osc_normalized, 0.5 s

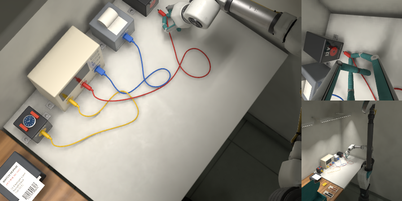R 651 -594 861, 48 -14 -86, -83 24 -50, 32, tips 0 54 154, 7 -2 196, -7 -1 197. Base. Camera 289 23 2263, 16 -23 -96, -82 -57 0

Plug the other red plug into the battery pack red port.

[0.002, -0.002, 0.134, -0.028, -0.146, 0.222, 0.57, 0.000, 0.000, 0.000, 0.000, 0.000, 0.000, 0.000, 0.000, 0.000, 0.000, 0.000, 0.000]
